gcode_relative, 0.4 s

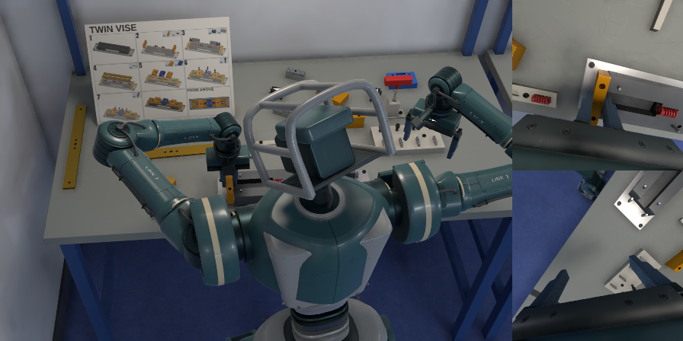R 307 -402 178, -1 0 -100, 73 68 -1, 110. L 413 108 56, 0 0 -100, -17 -99 0, 18. Base. Camera -715 307 1409, 64 -16 -75, -24 -97 -1

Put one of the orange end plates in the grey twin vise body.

T2 G91 G1 X-0.4 Y0.2 Z-9.5 A0.0 B0.0 C0.0 S9.0
